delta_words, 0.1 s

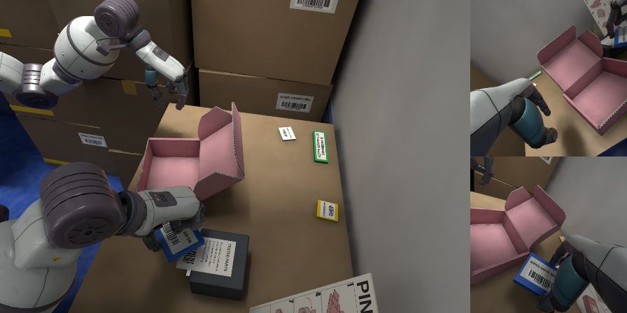R -87 543 284, 3 100 0, 84 -2 54, 48, tips 21 11 153, 21 104 155, 9 56 79. L -161 531 688, -1 100 -1, -98 0 18, 17, tips 22 -32 153, 23 -84 155, 8 -55 94. Base. Camera 1415, 4 74 67, 100 -5 0

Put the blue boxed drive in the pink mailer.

R left 45 away 24 ccw 15 tipleft 1 close 14t501518499i502485499m500499501 L right 0 tipaway 0 open 1t500500500i500500500m500500500
